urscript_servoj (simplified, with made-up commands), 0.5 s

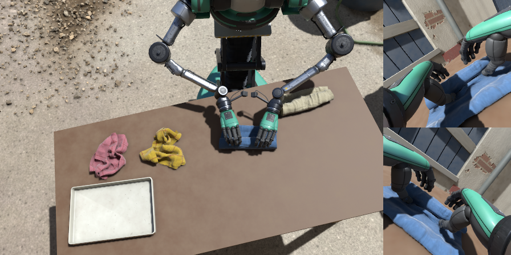R joints 69 42 -93 102 -23 -49 106, 606 -55 835, 60 21 -77, 77 12 63, 45, tips 15 17 125, 21 78 125, 4 78 125, -13 76 122, -28 77 110. L joints 71 41 -94 98 -23 -38 105, 615 40 834, 55 -28 -78, -76 23 -61, 50, tips 15 -15 124, 21 -81 125, 4 -80 126, -13 -78 122, -28 -80 110. Torso joints 229. Base. Camera 1152 -166 2154, -42 -7 -91, 0 100 -7
right: servoj([1.2019, 0.7259, -1.6288, 1.7818, -0.4047, -0.8603, 1.8441])
right: rq_move(134)
right: set_thumb([0.015, 0.017, 0.125])
right: set_index([0.021, 0.078, 0.125])
right: set_middle([0.004, 0.078, 0.125])
right: set_ring([-0.013, 0.076, 0.122])
right: set_little([-0.028, 0.077, 0.110])
left: servoj([1.2347, 0.7186, -1.6326, 1.7156, -0.3970, -0.6679, 1.8326])
left: rq_move(121)
left: set_thumb([0.015, -0.015, 0.124])
left: set_index([0.021, -0.081, 0.125])
left: set_middle([0.004, -0.080, 0.126])
left: set_ring([-0.013, -0.078, 0.122])
left: set_little([-0.028, -0.080, 0.110])
set_torso([0.229])
set_base([0.000, 0.000, 0.0000])

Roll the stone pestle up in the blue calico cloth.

right: servoj([1.3986, 0.7105, -1.6814, 1.7356, 0.2266, -0.7670, 1.5832])
right: rq_move(115)
right: set_thumb([0.015, 0.013, 0.125])
right: set_index([0.021, 0.081, 0.125])
right: set_middle([0.004, 0.080, 0.125])
right: set_ring([-0.013, 0.081, 0.122])
right: set_little([-0.027, 0.083, 0.109])
left: servoj([1.5132, 0.6677, -1.8008, 1.6525, 0.3346, -0.5932, 1.5184])
left: rq_move(98)
left: set_thumb([0.015, -0.008, 0.124])
left: set_index([0.021, -0.082, 0.125])
left: set_middle([0.004, -0.083, 0.126])
left: set_ring([-0.013, -0.083, 0.122])
left: set_little([-0.027, -0.085, 0.109])
set_base([0.000, 0.000, 0.0001])
